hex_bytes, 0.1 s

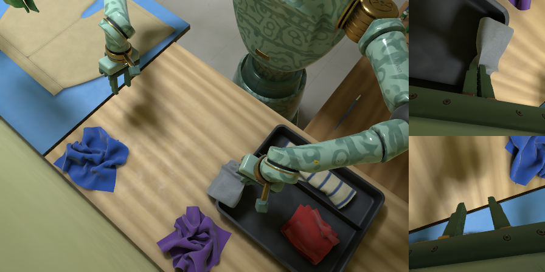R -244 830 539, -15 97 -20, -63 -25 -74, 40. L 127 841 246, -24 96 12, -87 -27 42, 3. Base. Camera 933, 1 91 41, 100 -1 0

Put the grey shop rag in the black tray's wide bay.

800800800800800800A3680075F80C7937FB800FF8800800800
